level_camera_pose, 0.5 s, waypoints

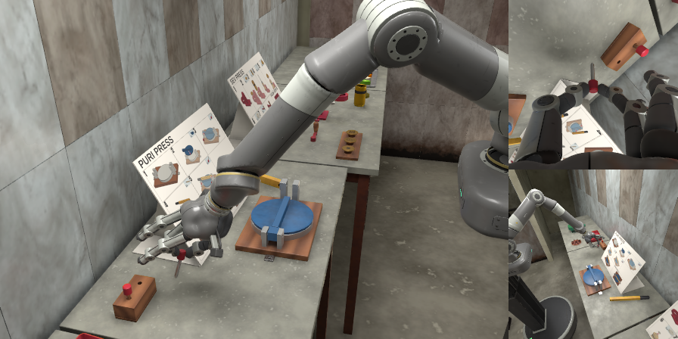R -173 665 882, -49 84 25, -85 -40 -35, 12, tips 0 -18 175, 30 95 176, 0 16 177, -30 95 176. Base. Camera 784, -1 46 89, 100 1 0
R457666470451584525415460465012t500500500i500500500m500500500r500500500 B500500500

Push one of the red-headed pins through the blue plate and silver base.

R482671478434571523430430515000t500525488m500462479
